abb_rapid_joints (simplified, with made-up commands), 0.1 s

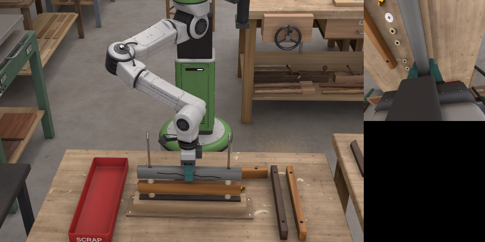R joints 45 89 -111 110 81 -70 -23, 832 9 895, 0 1 -100, 100 0 0, 28. Torso joints 456. Base. Camera 2206 87 1967, -85 -6 -53, -6 100 -2
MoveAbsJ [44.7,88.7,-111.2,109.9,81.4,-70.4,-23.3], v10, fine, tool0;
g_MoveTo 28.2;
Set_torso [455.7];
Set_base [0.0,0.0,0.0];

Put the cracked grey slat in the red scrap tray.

MoveAbsJ [45.3,89.9,-109.7,111.0,82.7,-71.4,-23.2], v60, fine, tool0;
g_MoveTo 0.3;
Set_base [0.1,-0.2,0.0];
